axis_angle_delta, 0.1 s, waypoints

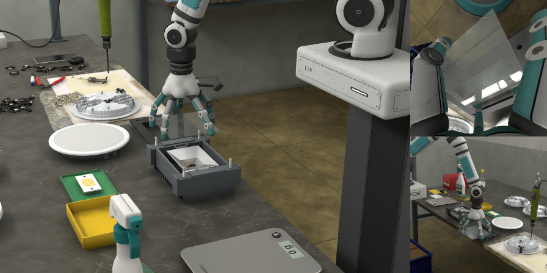R 349 -353 24, 0 0 -100, 100 -8 0, 151, tips 0 -84 147, 112 -36 129, 48 68 148, -49 68 147, -111 -36 130. Camera 1080 1187 716, -42 -82 -39, -89 46 0

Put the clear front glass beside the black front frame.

position: 0.0 0.0 -0.1; rotation: -0.38 -0.74 0.56 0.6; gripper: 15.8; thumb: 0.0 -1.6 -0.5; index: -0.1 0.0 0.1; middle: 0.6 0.9 -0.3; ring: -0.6 0.9 -0.3; little: 0.0 0.0 0.0
